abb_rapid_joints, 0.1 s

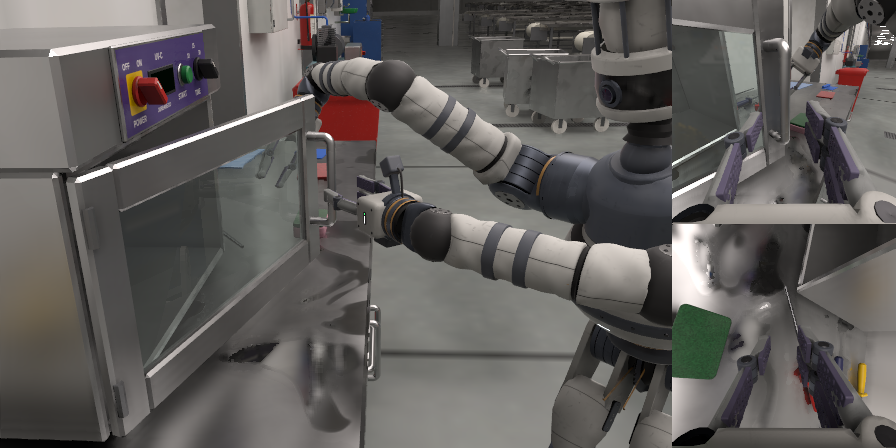R joints 155 28 -96 79 87 -99 8, 309 -631 128, 64 7 -77, 71 -43 55, 31. L joints 113 -8 93 67 -10 -28 100, 374 -326 169, -21 -98 -3, -98 21 0, 50. Torso joints 383. Camera 997 373 465, -61 -71 -35, -76 65 -2
T_ROB_R: MoveAbsJ [154.7,28.0,-96.1,78.6,86.8,-98.6,8.3], vmax, fine, tool0;
T_ROB_R: g_MoveTo 31.2;
T_ROB_L: MoveAbsJ [113.1,-8.1,93.3,66.8,-9.6,-27.8,99.8], vmax, fine, tool0;
T_ROB_L: g_MoveTo 50.1;
Set_torso [382.6];

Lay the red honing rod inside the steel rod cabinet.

T_ROB_R: MoveAbsJ [154.3,31.3,-95.3,75.6,89.9,-97.4,18.0], vmax, fine, tool0;
T_ROB_L: MoveAbsJ [113.0,-14.0,92.4,65.5,-9.3,-18.0,100.2], vmax, fine, tool0;
